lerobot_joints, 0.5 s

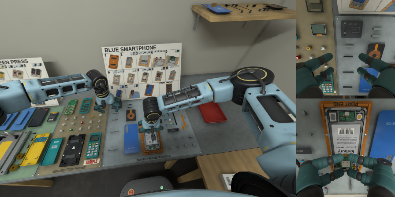R joints 87 27 -112 112 73 -69 1, 385 -56 37, 9 0 -100, 1 100 0, 5, tips 19 -11 109, 19 11 109, -19 10 109, -19 -10 109. L joints 93 34 -111 88 -87 71 -37, 512 155 75, 0 0 -100, -1 -100 0, 54, tips 19 35 118, 19 -35 118, -19 -35 118, -19 35 118. Torso joints 687. Base. Head -8 50. Camera 131 -10 600, 64 -8 -77, -13 -99 0
{"right_j1.pos": 87.4, "right_j2.pos": 27.0, "right_j3.pos": -112.3, "right_j4.pos": 112.4, "right_j5.pos": 72.9, "right_j6.pos": -69.4, "right_j7.pos": 0.5, "right_grip.pos": 5, "right_thumb_x.pos": 18.5, "right_thumb_y.pos": -10.8, "right_thumb_z.pos": 109.1, "right_index_x.pos": 18.6, "right_index_y.pos": 10.6, "right_index_z.pos": 109.3, "right_middle_x.pos": -18.6, "right_middle_y.pos": 10.1, "right_middle_z.pos": 108.6, "right_ring_x.pos": -18.6, "right_ring_y.pos": -10.5, "right_ring_z.pos": 108.6, "left_j1.pos": 92.7, "left_j2.pos": 34.1, "left_j3.pos": -110.6, "left_j4.pos": 88.0, "left_j5.pos": -87.3, "left_j6.pos": 70.7, "left_j7.pos": -37.3, "left_grip.pos": 48, "left_thumb_x.pos": 18.6, "left_thumb_y.pos": 35.1, "left_thumb_z.pos": 118.1, "left_index_x.pos": 18.6, "left_index_y.pos": -35.0, "left_index_z.pos": 118.0, "left_middle_x.pos": -18.6, "left_middle_y.pos": -35.1, "left_middle_z.pos": 117.8, "left_ring_x.pos": -18.6, "left_ring_y.pos": 35.1, "left_ring_z.pos": 118.1, "t1.pos": 687.1, "forward.pos": 0.0, "left.pos": 0.0, "turn_left.pos": 0.0, "pan.pos": -7.5, "tilt.pos": 50.0}

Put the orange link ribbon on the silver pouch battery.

{"right_j1.pos": 89.6, "right_j2.pos": 36.1, "right_j3.pos": -115.0, "right_j4.pos": 113.6, "right_j5.pos": 73.6, "right_j6.pos": -71.8, "right_j7.pos": -7.1, "right_grip.pos": 10, "right_thumb_x.pos": 18.5, "right_thumb_y.pos": -13.8, "right_thumb_z.pos": 109.1, "right_index_x.pos": 18.6, "right_index_y.pos": 13.6, "right_index_z.pos": 109.3, "right_middle_x.pos": -18.6, "right_middle_y.pos": 13.1, "right_middle_z.pos": 109.7, "right_ring_x.pos": -18.6, "right_ring_y.pos": -13.5, "right_ring_z.pos": 109.6, "left_j1.pos": 92.7, "left_j2.pos": 34.1, "left_j3.pos": -110.6, "left_j4.pos": 88.0, "left_j5.pos": -87.3, "left_j6.pos": 70.7, "left_j7.pos": -37.3, "left_grip.pos": 48, "left_thumb_x.pos": 18.6, "left_thumb_y.pos": 35.2, "left_thumb_z.pos": 118.2, "left_index_x.pos": 18.6, "left_index_y.pos": -35.3, "left_index_z.pos": 118.1, "left_middle_x.pos": -18.6, "left_middle_y.pos": -35.2, "left_middle_z.pos": 118.2, "left_ring_x.pos": -18.6, "left_ring_y.pos": 35.4, "left_ring_z.pos": 118.1, "t1.pos": 687.1, "forward.pos": 0.1, "left.pos": 0.0, "turn_left.pos": 0.0, "pan.pos": -7.5, "tilt.pos": 49.9}
